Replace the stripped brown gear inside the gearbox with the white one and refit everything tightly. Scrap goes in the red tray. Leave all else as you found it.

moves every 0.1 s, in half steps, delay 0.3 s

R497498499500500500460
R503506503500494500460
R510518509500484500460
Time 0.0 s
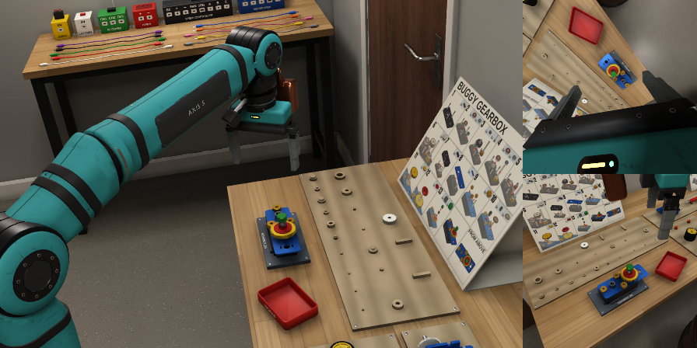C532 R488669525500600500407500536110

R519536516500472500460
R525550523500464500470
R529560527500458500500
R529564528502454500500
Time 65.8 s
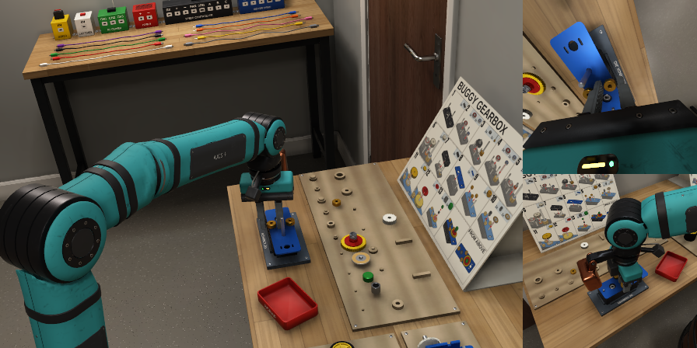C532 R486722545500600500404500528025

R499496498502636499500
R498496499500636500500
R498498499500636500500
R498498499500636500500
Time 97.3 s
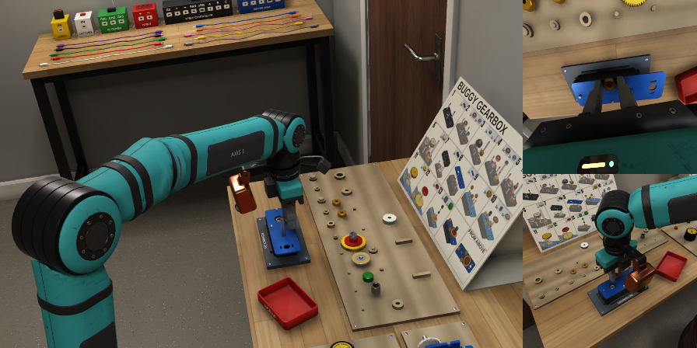C532 R497722547500600500513500401025

R499498498500636500500
R499498498500636500500
R498498499501636498500
R498498499501636498500
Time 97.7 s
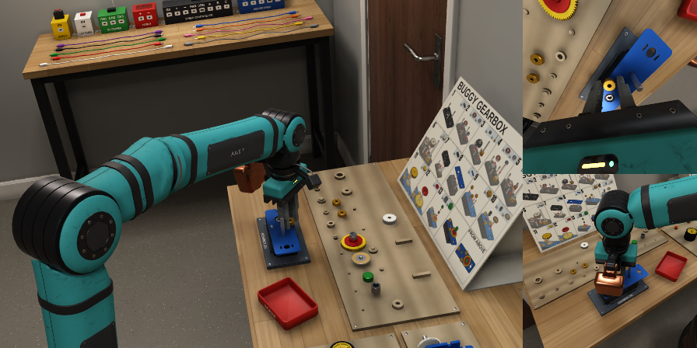C532 R497722547500600500437500422025

R498498499502636499500
R498498498502636500500
R498498498500636500500
R499496498500636500500
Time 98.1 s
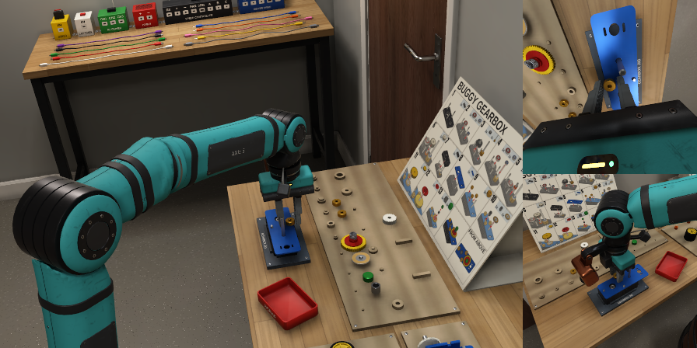C532 R497722547500600500400500503025

R497496499500634500500
R499498499500634500500
R498498499500636500500
R498498499500636500500
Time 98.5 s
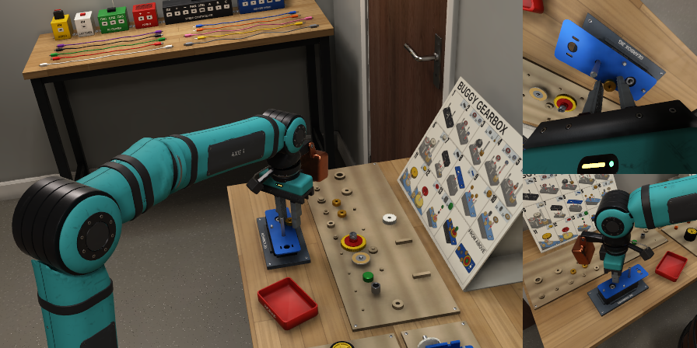C532 R497722547500600500433500574025

R498498500500636500500
R498496498500636500500
R500498498498636500500
R499498498498636501500
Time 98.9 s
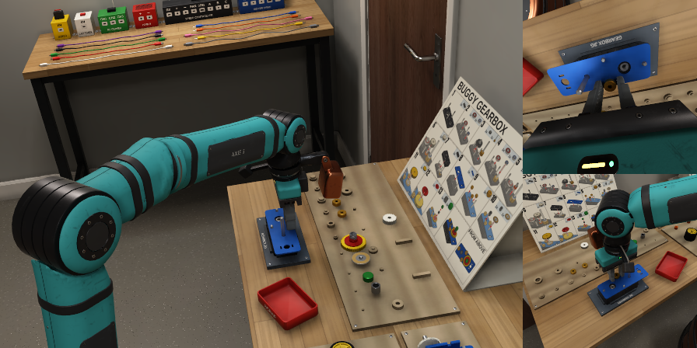C532 R497722547500600501508499600025

R500498500500634500500
R497496500500634500500
R498496499500636500500
R498498499500636500500
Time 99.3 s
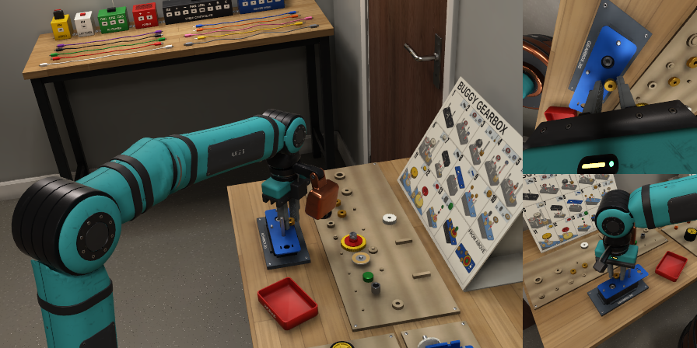C532 R497722547500600500571500570025

R498498500500596500474
R498498498500510500500
R498498498500430500500
R498498498500382500500
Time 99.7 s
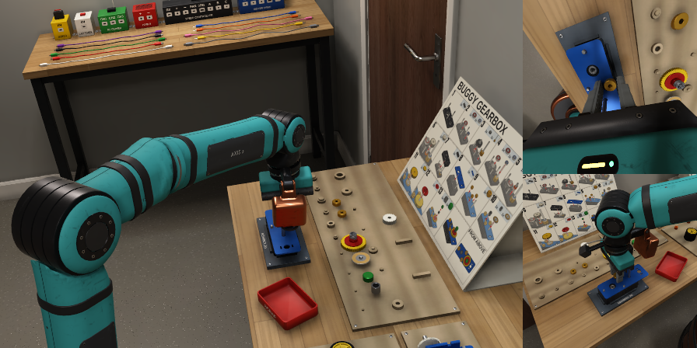C532 R497722547500600500600500497025

R498498498500366500500
R498496498500362500500
R499496497500362500500
R498496499500364500500
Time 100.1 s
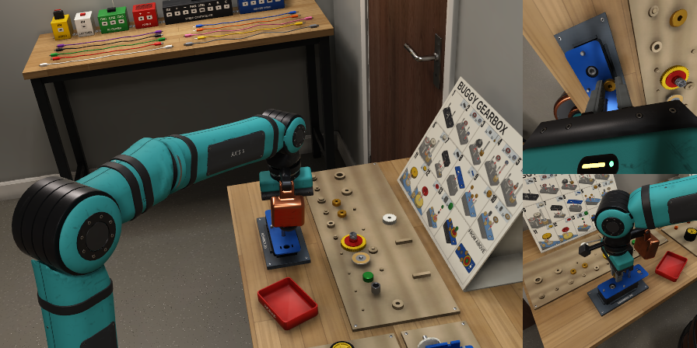C532 R497722547500600500599500513019

R499496499500364500500
R499496498500364500500
R497498499500364500500
R498498498502364500500
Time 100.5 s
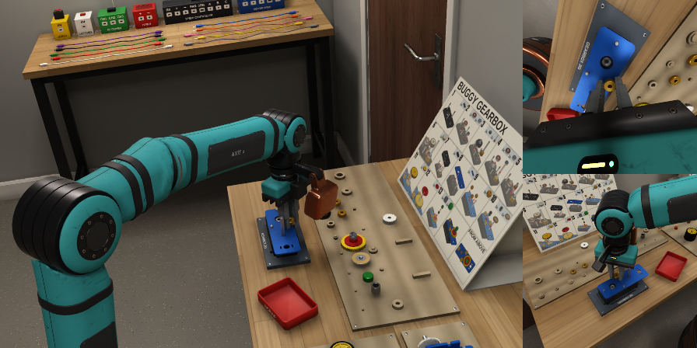C532 R497722547500600500549500587019

R498498498502364500500
R498498500502364500500
R498498499500364500500
R498496499501364498500
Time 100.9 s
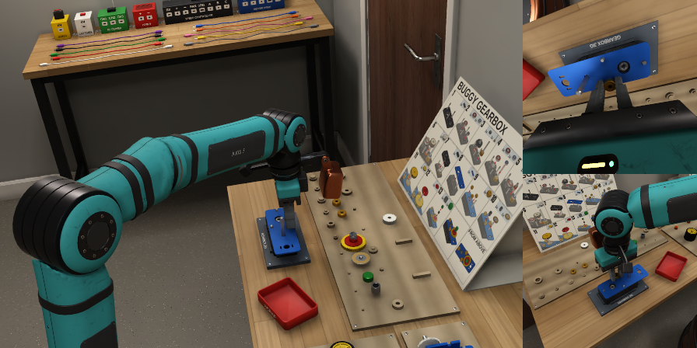C532 R497722547500600500481500598019

R499498499501364499500
R497498499500364500500
R497498499500366500500
R498498498500366500500
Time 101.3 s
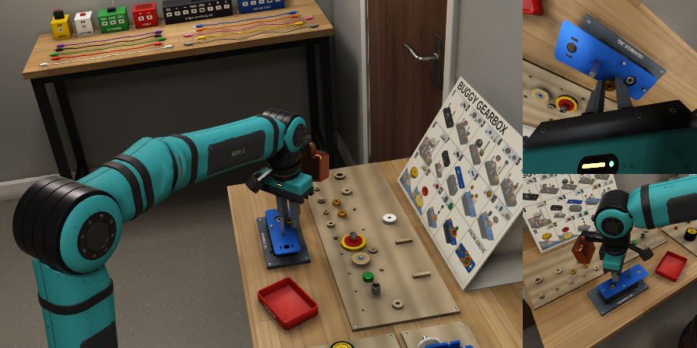C532 R497722547500600500415500553019

R498498500500364500500
R498498500500364500500
R498496499500364500500
R498496499500364500500
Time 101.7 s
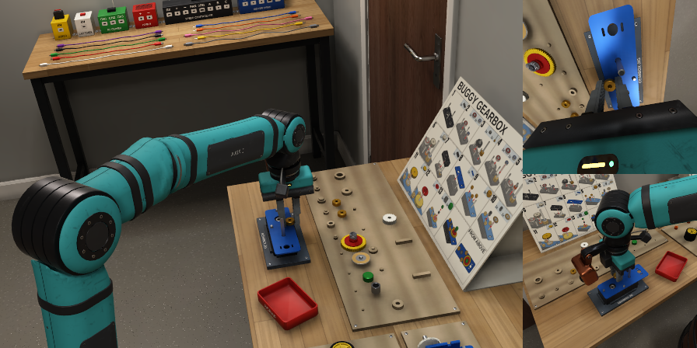C532 R497722547500600500406501466019

R497496500500364500500
R497498499500364500500
R497498499500364500500
R498498498500364500500
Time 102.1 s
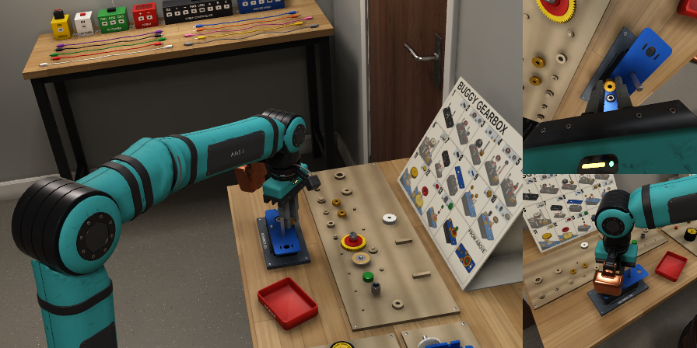C532 R497722547500600500451501413019

R498498498500368500500
R496498499500402500500
R496498498498444499500
hold
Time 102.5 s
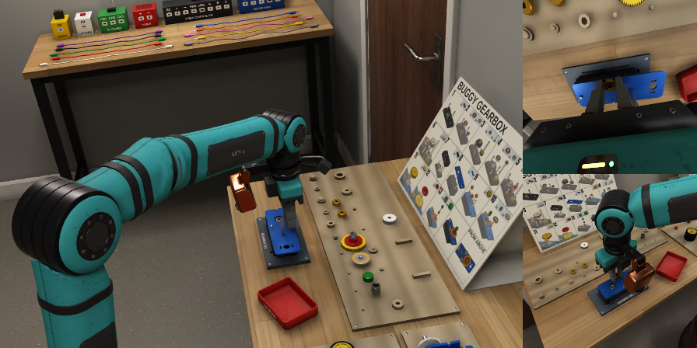C532 R497722547500600501530501404019

hold
R499498499500500500500
hold
R499498499500518500510
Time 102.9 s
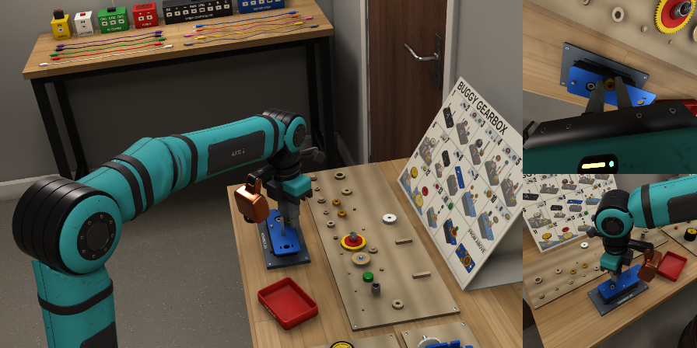C532 R497722547500600500568500426019

R499498499500560500506
R499496499500600500500
R498496499500626500500
R498496499500634500500
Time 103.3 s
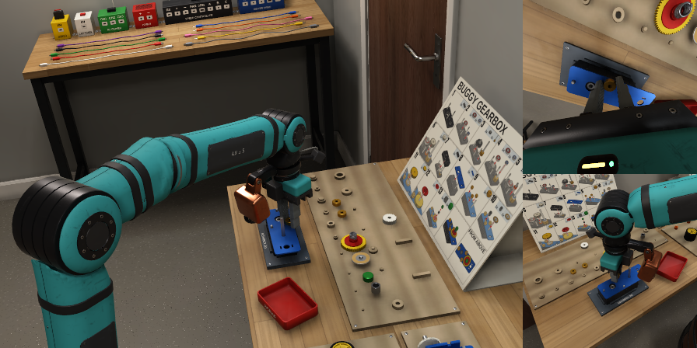C532 R497722547500600500566500425029

R498498499502636501500
R498498498502636500500
R500498498500636500500
R499498498500636500500
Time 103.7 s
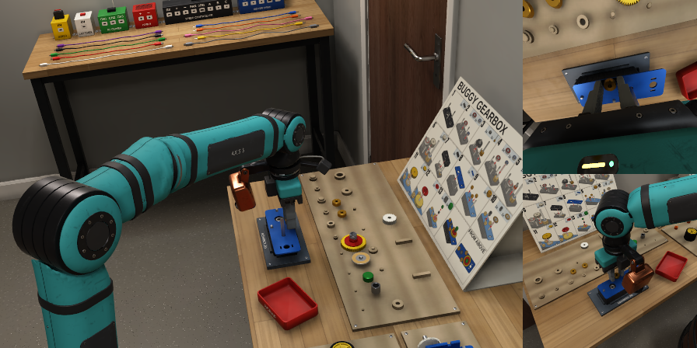C532 R497722547500600500507500400025

R499498498500634500500
R499498499500634500500
R498496499500636500500
R498498499501636498500
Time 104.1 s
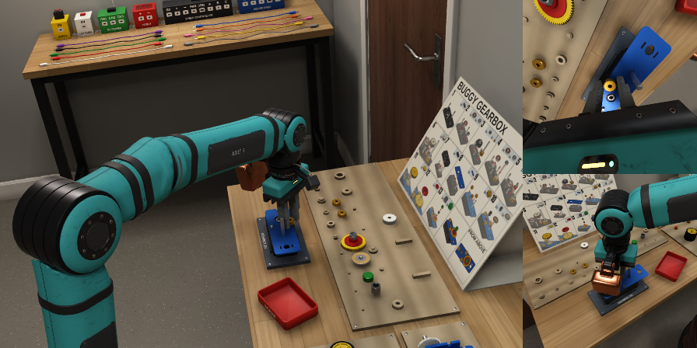C532 R497722547500600500425500434025

R498498500500636498500
R498498498500636500500
R498498498500636500500
R497498499500636500500
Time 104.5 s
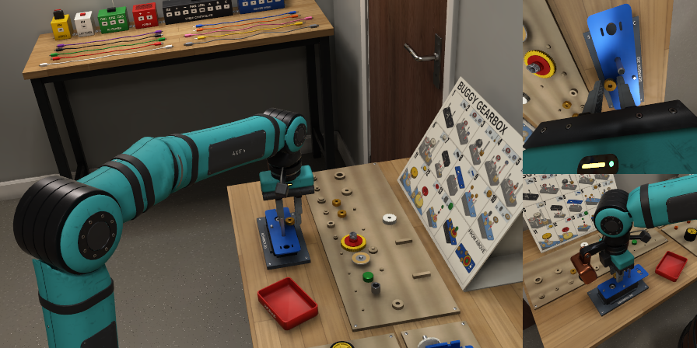C532 R497722547500600500400500509025

R497498499500634500500
R499496499500634500500
R498496499500636500500
R498496499498636499500
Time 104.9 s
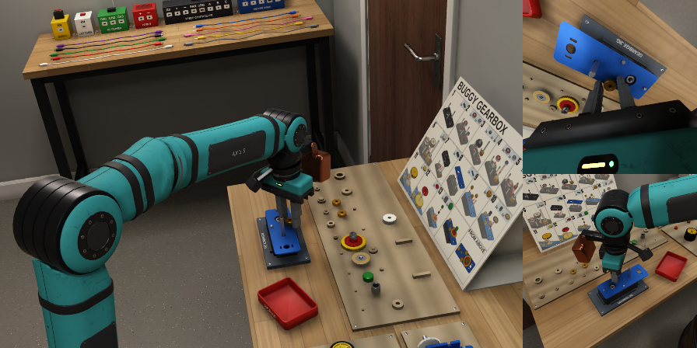C532 R497722547499600500430500572025

R498498500498636500500
R500498498500636500500
R500498498500636500500
R499498498500636500500
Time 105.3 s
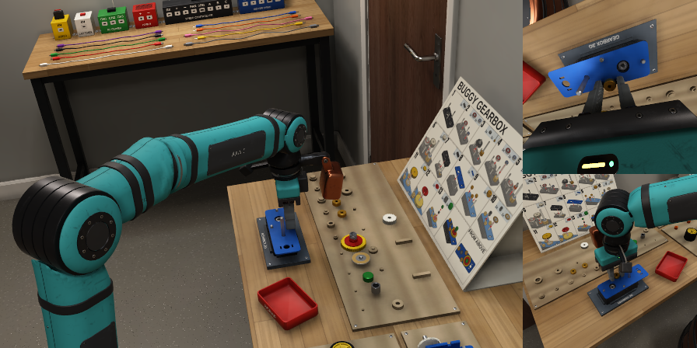C532 R497722547499600500514500599025

R497498500500634500500
R498498499498634499500
R498496499500636500500
R498496499500634500474
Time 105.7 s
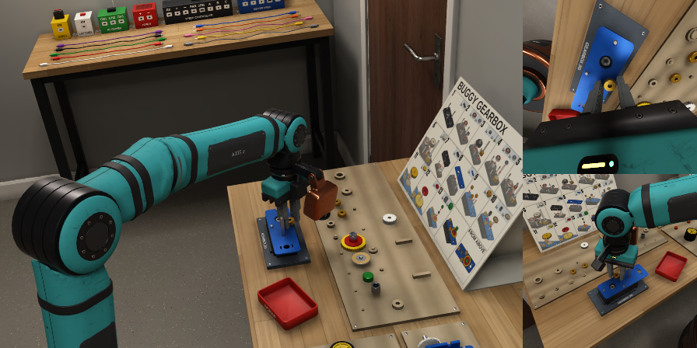C532 R497722547500600501581500558025

R498498500500572502500
R498498498500484500500
R498498498500410500500
R498498498500374500500
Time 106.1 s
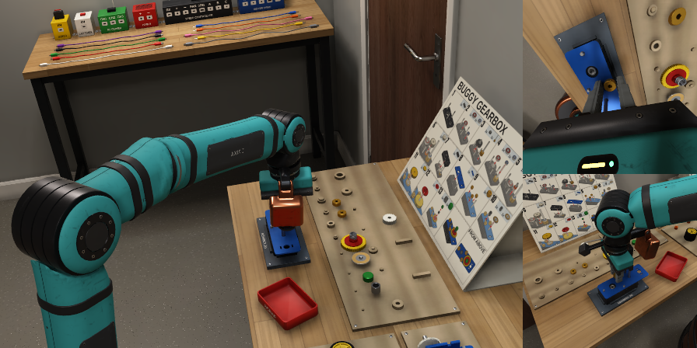C532 R497722547500600500600500492024

R498498498500364500500
R498498498500364500500
R499498497500364500500
R498498499500364500500
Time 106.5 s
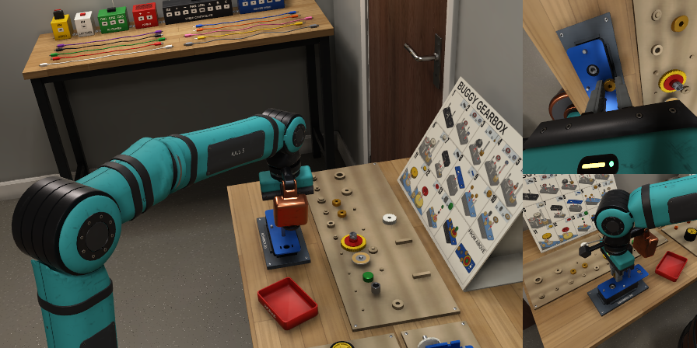C532 R497722547500600500595500530019

R499498499500364500500
R499498498500364500500
R499498498502364499500
R500498498502364500500
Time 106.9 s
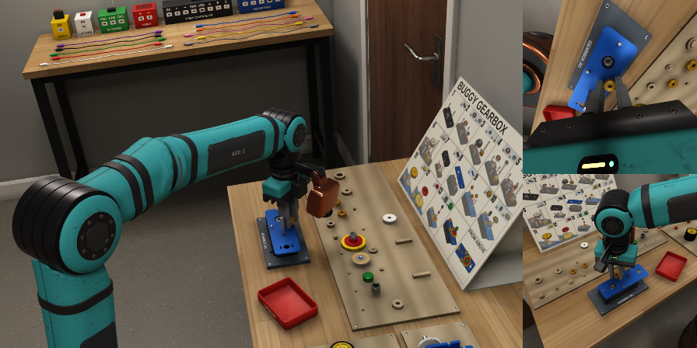C532 R497722547500600500553500585019

R498498500502366498500
R498498499501366498500
R498498499501364498500
R498498499500364500500
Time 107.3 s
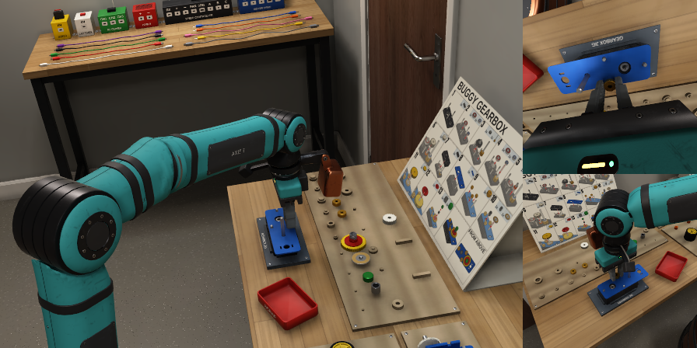C532 R497722547500600500474500597019

R499498498500364500500
R499498498500364500500
R500498500500364500500
R498498500500364500500
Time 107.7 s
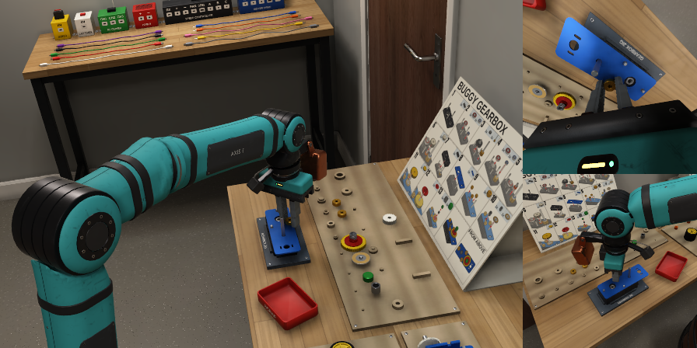C532 R497721547500600500408500539019

R498498500500364500500
R498498499500364500500
R498498499500364500500
R498498499500366500500
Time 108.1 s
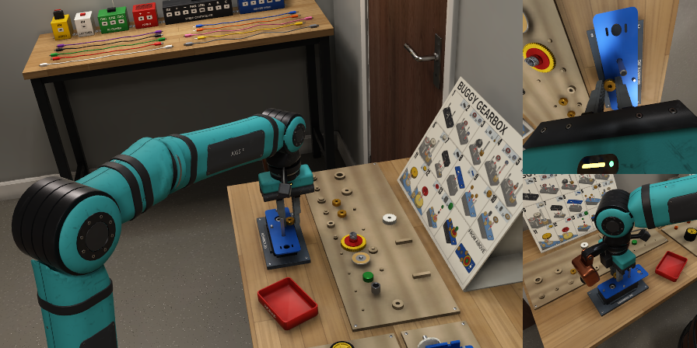C532 R497721547500600500405500470019

R497498500500366500500
R497498499500364500500
R498498499500364500500
R498498498500364500500
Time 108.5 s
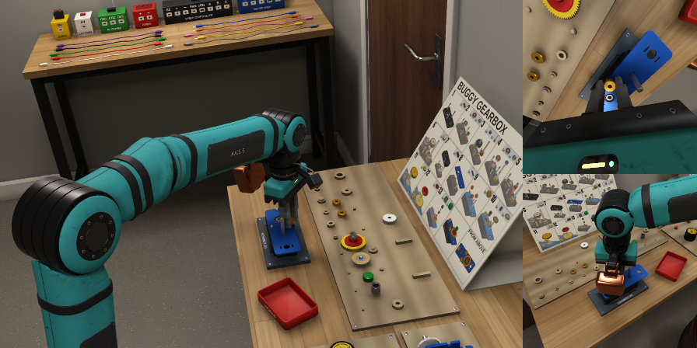C532 R497721547500600500456500410019

R498498498500374500500
R498498499500414500500
R498498499500456500500
hold
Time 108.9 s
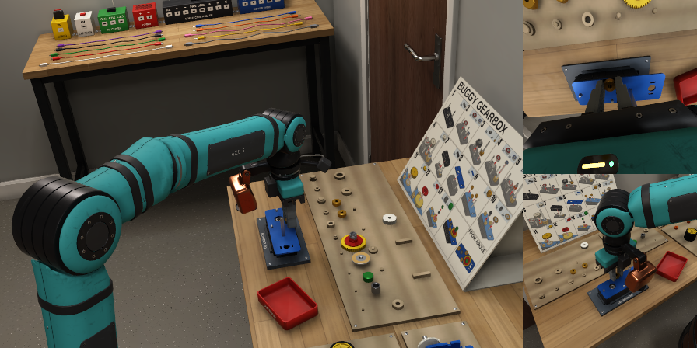C532 R497721547500600500535500406019

hold
hold
R499498499500508500510
R499498499500546500506
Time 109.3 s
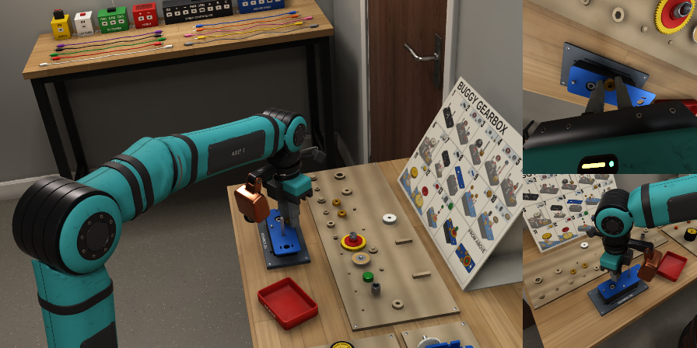C532 R497721547500600500568500426019

R499498499500588500500
R498498499500620500500
R498496499500632500500
R498496499500634500500
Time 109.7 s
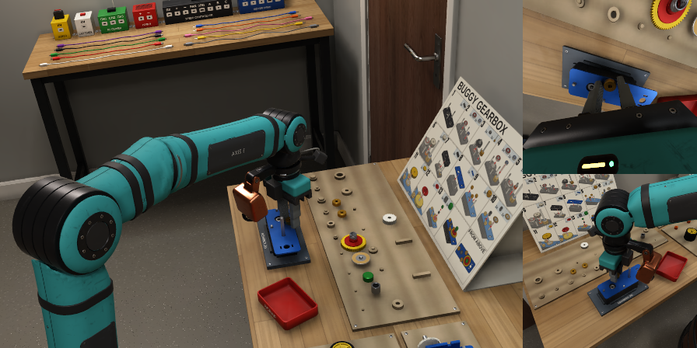C532 R497721547500600500549500413025

R498498498500636500500
R498498498500636500500
R499498498500636500500
R499498498500636500500
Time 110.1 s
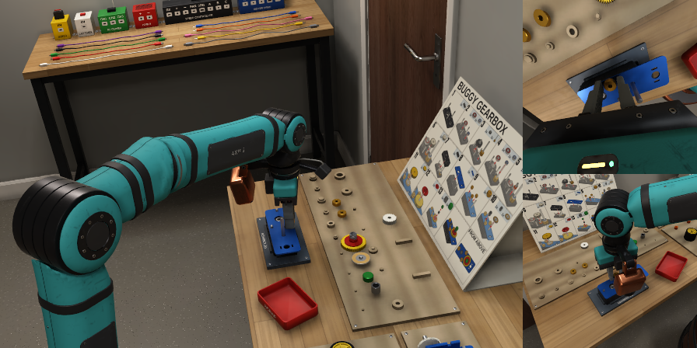C532 R497721547500600500483500401025

R499498498500636500500
R498498499501636498500
R498496499501634498500
R498496499501634498500
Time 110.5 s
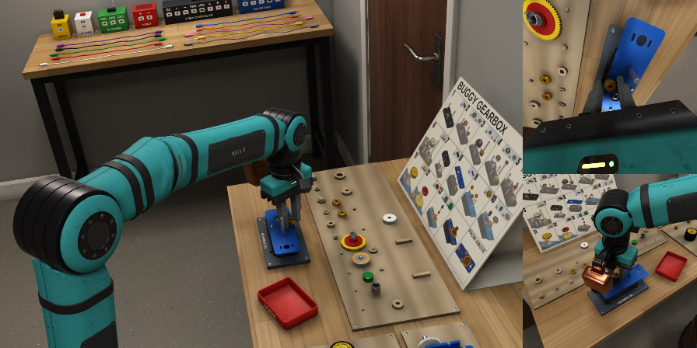C532 R497721547500600500417499445025

R498498498500636500500
R498498498500636500500
R497498499500636500500
R497496499500636500500
